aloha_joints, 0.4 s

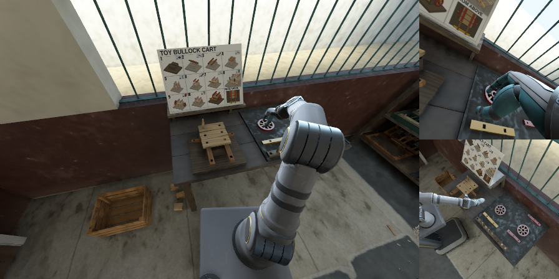R joints 17 22 -11 94 41 36 -40, 555 -150 948, 4 19 -98, 99 -16 1, 22, tips 13 15 104, 13 63 105, 5 36 62. Torso joints 479. Base. Camera 17 156 1448, 65 -2 -76, -3 -100 0
[0.290, 0.378, -0.189, 1.643, 0.710, 0.632, -0.697, 0.27, 0.013, 0.015, 0.104, 0.013, 0.063, 0.105, 0.005, 0.036, 0.062, 0.479, 0.000, 0.000, 0.000]

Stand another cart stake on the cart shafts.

[0.591, 0.533, -0.156, 1.561, 0.891, 0.919, -1.284, 0.27, 0.013, 0.015, 0.104, 0.013, 0.064, 0.105, 0.005, 0.037, 0.062, 0.479, 0.000, 0.000, 0.000]
